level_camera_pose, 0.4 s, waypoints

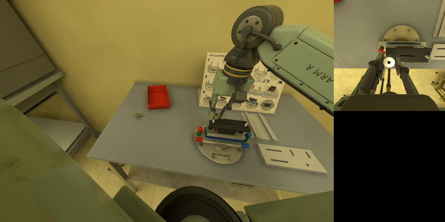R 176 290 280, -1 100 0, 99 1 -16, 27. Base. Head 33 45. Camera 1329, 0 71 71, 100 0 0
R544573320499600500599501484027 B500500500 E500500

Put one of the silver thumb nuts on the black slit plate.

R544574320500600500599500485023 E499500
